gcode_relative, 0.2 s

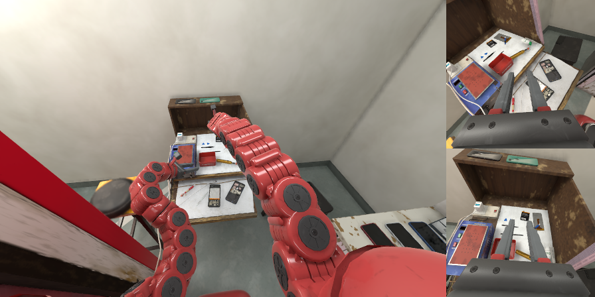R 918 -44 376, 83 1 -56, 2 -100 1, 26. L 675 83 292, 58 -57 -58, -74 -67 -8, 28. Camera 168 -8 871, 73 -8 -68, -11 -99 0

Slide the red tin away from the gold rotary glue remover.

T1 G91 G1 X-2.2 Y3.3 Z1.4 A0.5 B0.6 C0.2 S25.9
T2 G91 G1 X-8.5 Y-6.9 Z-2.4 A-1.3 B2.6 C4.0 S27.9
